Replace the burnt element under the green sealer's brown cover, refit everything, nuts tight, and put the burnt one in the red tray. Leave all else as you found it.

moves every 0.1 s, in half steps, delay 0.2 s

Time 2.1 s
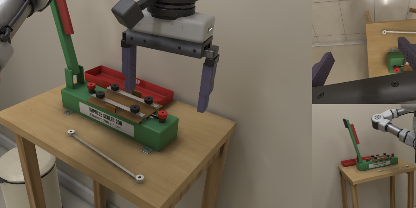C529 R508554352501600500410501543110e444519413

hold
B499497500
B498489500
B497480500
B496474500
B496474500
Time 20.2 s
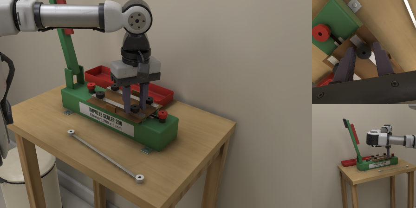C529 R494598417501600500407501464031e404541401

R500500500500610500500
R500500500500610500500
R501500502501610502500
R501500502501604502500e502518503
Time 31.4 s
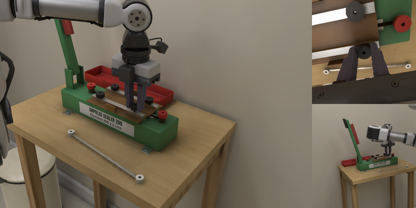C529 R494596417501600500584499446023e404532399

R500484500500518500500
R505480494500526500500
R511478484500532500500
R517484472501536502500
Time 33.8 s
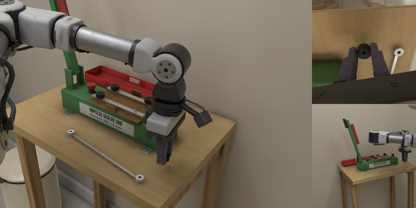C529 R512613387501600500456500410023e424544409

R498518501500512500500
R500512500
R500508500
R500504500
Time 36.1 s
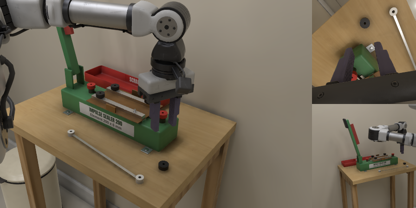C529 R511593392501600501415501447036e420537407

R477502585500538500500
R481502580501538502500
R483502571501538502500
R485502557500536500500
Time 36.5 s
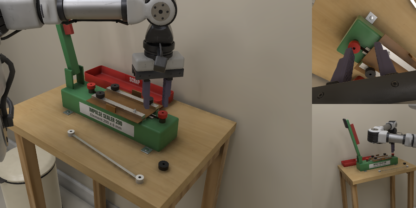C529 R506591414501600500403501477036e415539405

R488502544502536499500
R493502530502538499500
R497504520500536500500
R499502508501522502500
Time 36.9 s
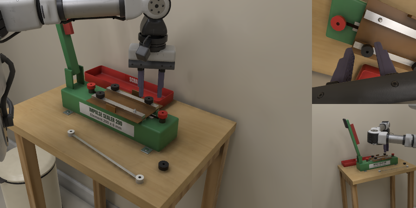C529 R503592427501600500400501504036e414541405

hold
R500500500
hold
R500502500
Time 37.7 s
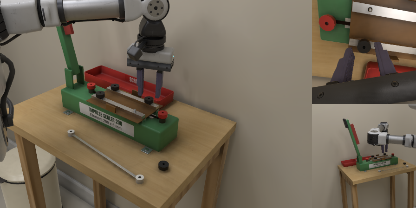C529 R502594429501600500402501521036e414542406

R500512500
R500504500
hold
R500500500500500500464
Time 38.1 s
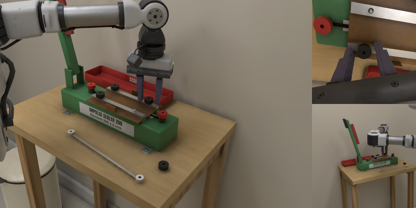C529 R502598429501600500402501521036e414545406

hold
hold
hold
R500500500
hold
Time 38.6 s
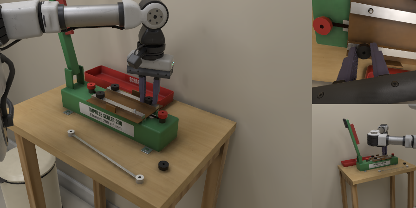C529 R502598429501600500402501521023e414545406

R500500500500492500500
R500500500500478500500
R500500500500452500500
R500500500500420500500
R500500500500398500500
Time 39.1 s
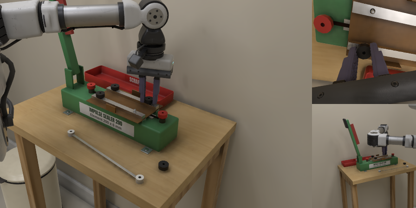C529 R502598429501600500401501514022e414545406

R500500500500392500500e500500500
R500500500500390500500
R500500500500390500500
R500500500500390500500
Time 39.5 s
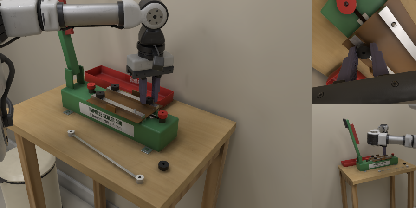C529 R502598429501600500410501456022e414544405

R500500500500390500500
R500500500500392500500
R501500502500392500500
R501500502500390500500
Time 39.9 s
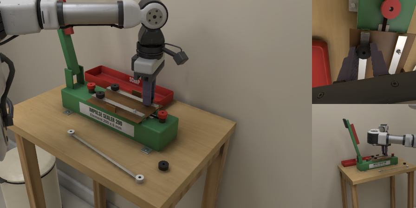C529 R502598429501600500471501404022e414542405

R501500502500390500500
R501500502500390500500
R501500502500390500500
R500500503500390500500e502492499
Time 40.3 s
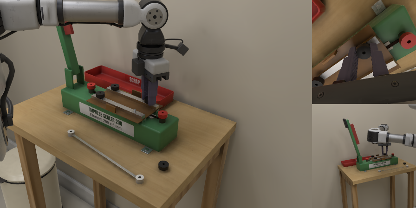C529 R502598429501600501559500419022e414539405

R500500503500390500500
R500500503500390500500
R500500503500392500500
R498500501500392500500
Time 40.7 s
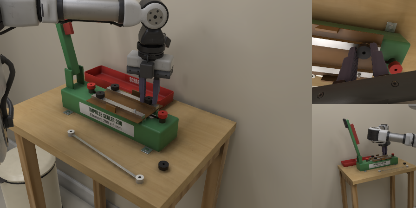C529 R502598429501600501599499489022e414536405

R498500501500390500500
R498500501500390500500
R498500501500390500500e504488499
R498500501500414500500
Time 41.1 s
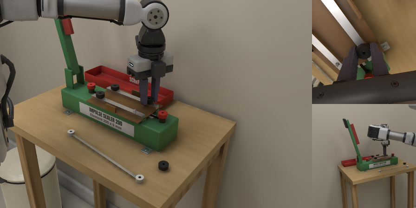C529 R502598429501600501576499565022e415532404

R498500501500458500500
hold
hold
R498500501500502500510
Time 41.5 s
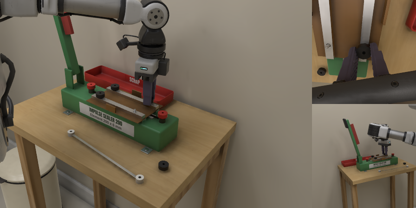C529 R502598429501600500526499597022e415530404

R498500501500502500509
hold
hold
R500500500500508500500
R500500500500546500500
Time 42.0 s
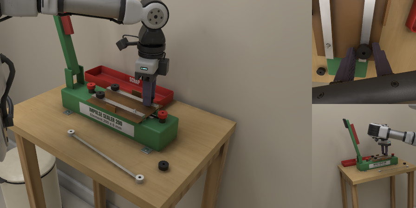C529 R502598429501600500526499597032e415530404

R500500500500588500500
R500500500500606500500
R500500500500610500500
R500500500500612500500
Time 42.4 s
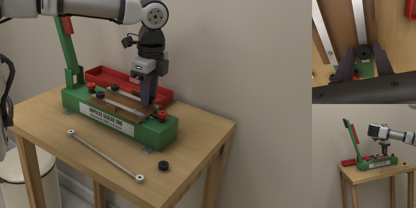C529 R502598429501600500557499582031e415531404

R500500500500610500500
R502500499500610500500e501524504
R500500500500610500500
R500500500500610500500
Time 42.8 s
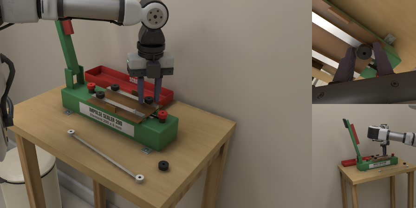C529 R502598429501600501599499514031e414534404

R500500500500610500500
R500500500500612500500
R500500500500612500500
R500500500500610500500
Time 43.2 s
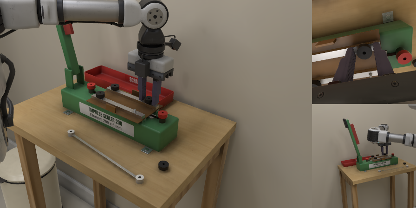C529 R502598429501600501583500444031e414538405

R500500500500610500500
R500500500500610500500
R500500500500610500500
R500500500500610500500
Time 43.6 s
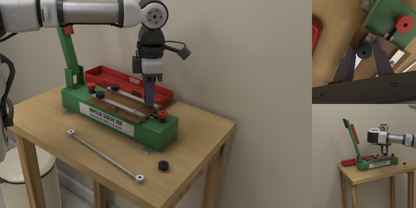C529 R502598429501600501504501400031e414541405

R500500500500610500500
R500500500500610500500e501514502
R500500500500612500500
R500502500500612500500
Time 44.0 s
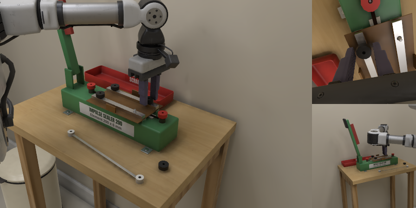C529 R502598429501600500429501430031e414542405

R502500499500610500500
R502500499500610500500
R500500500500610500500
R500500500500610500500
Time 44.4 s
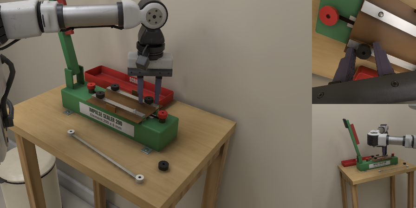C529 R502598429501600500400501496031e414545405

R500500500500604500500
R500500500500564500500
R500500500501522502500
hold
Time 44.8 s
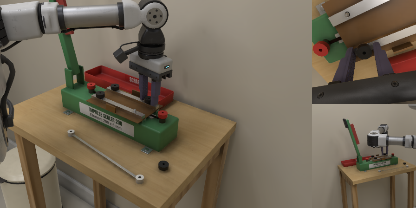C529 R502598429501600500429501571031e414546406

R500500500500500500469
hold
hold
hold
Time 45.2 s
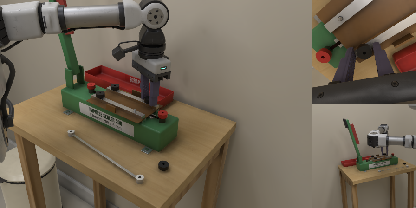C529 R502598429501600500444500583031e414546406

hold
hold
R500500500500492500500
R500500500500454500500e497506500
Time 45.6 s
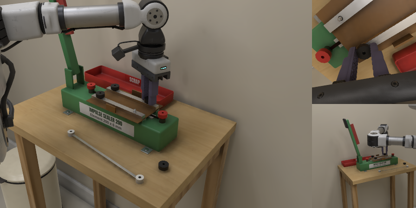C529 R502598429501600500444501583023e414546406

R500500500500412500500
R500500500500394500500
R500500500500390500500
R500500500500390500500
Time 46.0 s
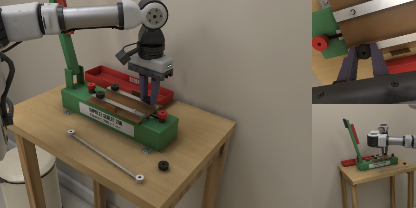C529 R502598429501600500414501551023e414546406

R500500500500390500500
R500500500500388500500
R500500500500388500500
R500500500500390500500
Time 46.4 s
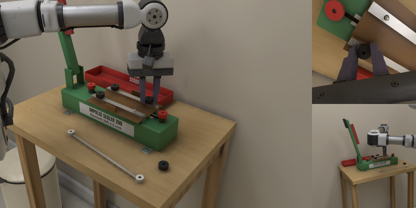C529 R502598429501600501404501471023e414544405

R500500500500390500500
R500500500500390500500
R500500500500390500500e503498500
R500500500500388500500
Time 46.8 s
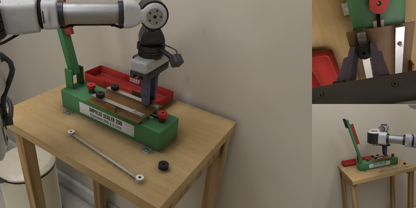C529 R502598429501600501458501409023e414542405

R500500500500388500500
R500500500502390499500
R500500500502390499500
R500500500500390500500
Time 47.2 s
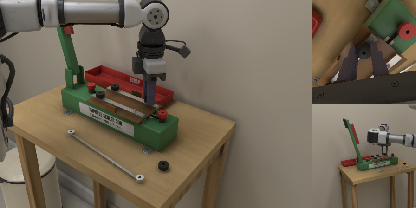C529 R502598429500600501539501408023e414540405

R500500500500390500500
R500500500500388500500
R500500500500388500500
R500500500500390500500
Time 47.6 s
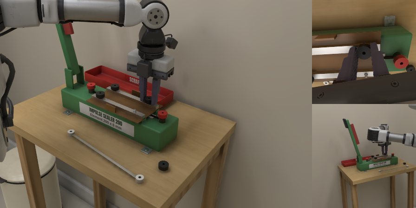C529 R502598429500600501594500467023e414537405

R500500500500390500500e502490499
R500500500500390500500
R500500500502390499500
R500500500500388500500
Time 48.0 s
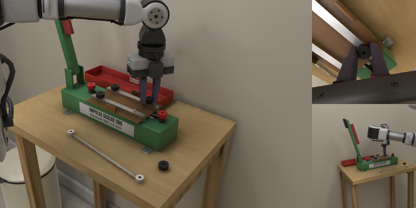C529 R502598429500600500588500548023e415534404

R500500500500396500500
R500500500500436500500
R500500500500478500500
hold
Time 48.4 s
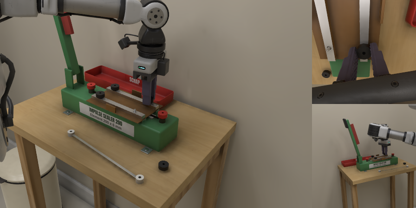C529 R502598429501600500530500595023e415530404

hold
R500500500500500500510
R500500500500500500509
hold
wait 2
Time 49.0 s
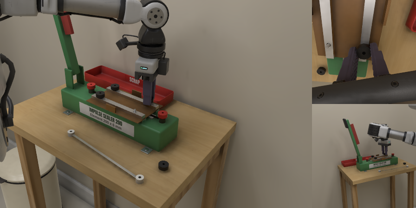C529 R502598429501600500526500597023e415529404

hold
R500500500500524500500
R500500500500570500500
R500500500500600500500e498522504
R500500500500608500500
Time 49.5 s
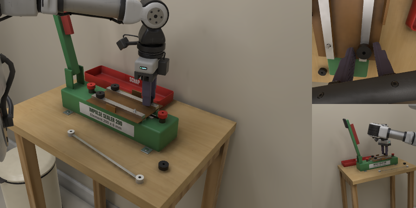C529 R502598429501600500533500595032e415530404

R500500500500610500500
R498500501500612500500
R500500500500610500500
R500500500500610500500
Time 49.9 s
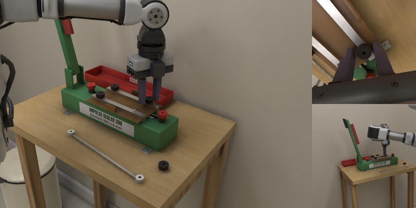C529 R502598429500600500590499544032e415534404

R500500500500610500500
R500500500500610500500
R500500500500612500500e500520503
R500500500500612500500
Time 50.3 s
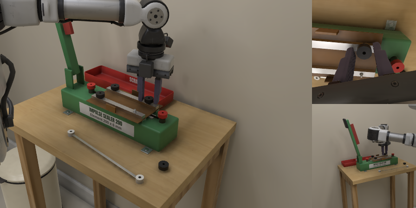C529 R502598429500600501593500463032e414537405

R501500502500610500500
R500500500500610500500
R500500500500610500500
R500500500500610500500
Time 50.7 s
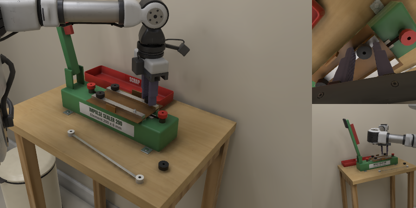C529 R502598430501600501534501406032e414540405

R500500500500610500500
R500500500500610500500
R500500500500610500500
R500500500500612500500e501514502
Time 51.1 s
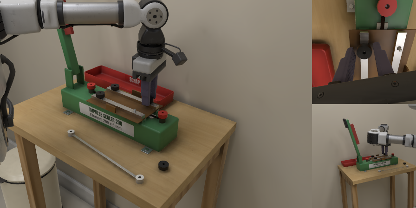C529 R502598429501600501463501407032e414542405

R500500500500612500500
R500502500498610501500
R502500499500610500500
R502500499500610500500
